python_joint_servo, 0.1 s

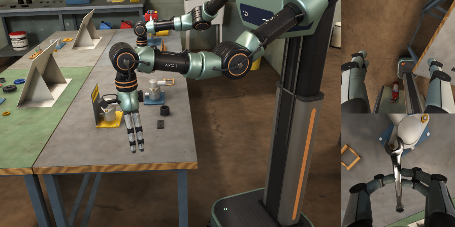R joints 12 50 64 49 -85 -58, 434 -608 139, 0 1 -100, 78 62 1, 8, tips 0 -14 129, 12 12 130, -12 11 129. L joints 52 0 52 0 -104 90, 656 236 259, 0 0 -100, 0 -100 0, 126, tips 0 75 145, 12 -74 147, -12 -74 147. Torso joints 851. Base. Camera 769 1051 745, -25 -85 -46, -95 30 -4
right.servo_j([0.214, 0.865, 1.116, 0.850, -1.480, -1.012])
right.gripper.move(0.008)
right.move_thumb(0.000, -0.014, 0.129)
right.move_index(0.012, 0.012, 0.130)
right.move_middle(-0.012, 0.011, 0.129)
left.servo_j([0.904, 0.001, 0.916, 0.000, -1.820, 1.570])
left.gripper.move(0.126)
left.move_thumb(0.000, 0.075, 0.145)
left.move_index(0.012, -0.074, 0.147)
left.move_middle(-0.012, -0.074, 0.147)
torso.move(0.851)
base.move(0.000, 0.000, 0.000)

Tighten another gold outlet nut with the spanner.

right.servo_j([0.223, 0.857, 1.056, 0.840, -1.446, -1.009])
right.gripper.move(0.000)
right.move_thumb(0.000, -0.003, 0.123)
right.move_index(0.012, 0.002, 0.125)
right.move_middle(-0.012, 0.001, 0.122)
left.servo_j([0.904, 0.002, 0.916, 0.001, -1.819, 1.570])
